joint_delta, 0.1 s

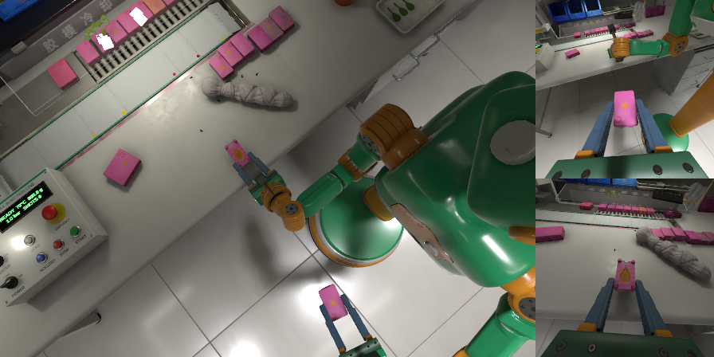R joints -3 -2 0 108 120 99 79, 278 -367 47, -2 -84 -54, -100 3 -1, 37. L joints 39 28 -23 95 95 -98 120, 337 27 170, -20 -79 -58, -97 25 0, 39. Torso joints 764. Camera 354 -160 1004, -10 -14 -99, -77 64 -1

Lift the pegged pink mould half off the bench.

R490438446467435504545494 L499500500500500501500490
